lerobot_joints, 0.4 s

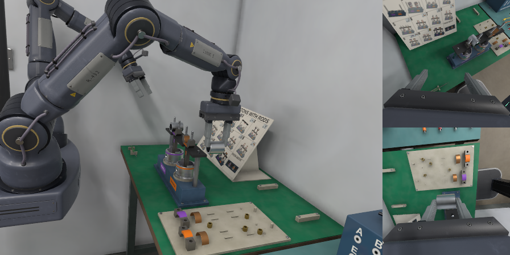R joints 6 38 20 75 -33 76 -68, 551 -211 235, 0 0 -100, -100 3 0, 46. L joints 9 0 -7 110 13 43 -63, 451 284 298, 47 -32 -82, -57 -82 0, 92. Torso joints 551. Base. Camera 152 -910 484, 39 88 -25, 92 -38 10
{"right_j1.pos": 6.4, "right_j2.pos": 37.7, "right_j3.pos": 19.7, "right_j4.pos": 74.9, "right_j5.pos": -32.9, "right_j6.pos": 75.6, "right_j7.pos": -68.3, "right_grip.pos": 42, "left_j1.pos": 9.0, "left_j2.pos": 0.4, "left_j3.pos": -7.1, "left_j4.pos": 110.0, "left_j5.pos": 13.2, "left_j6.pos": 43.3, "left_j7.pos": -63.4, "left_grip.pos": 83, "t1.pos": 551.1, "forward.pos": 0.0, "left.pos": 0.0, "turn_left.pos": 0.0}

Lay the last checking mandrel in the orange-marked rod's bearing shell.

{"right_j1.pos": -1.6, "right_j2.pos": 35.8, "right_j3.pos": 21.1, "right_j4.pos": 66.3, "right_j5.pos": -31.0, "right_j6.pos": 87.8, "right_j7.pos": -65.2, "right_grip.pos": 33, "left_j1.pos": 9.1, "left_j2.pos": 0.4, "left_j3.pos": -7.1, "left_j4.pos": 110.0, "left_j5.pos": 13.2, "left_j6.pos": 43.3, "left_j7.pos": -63.4, "left_grip.pos": 83, "t1.pos": 551.2, "forward.pos": 0.0, "left.pos": 0.0, "turn_left.pos": 0.0}
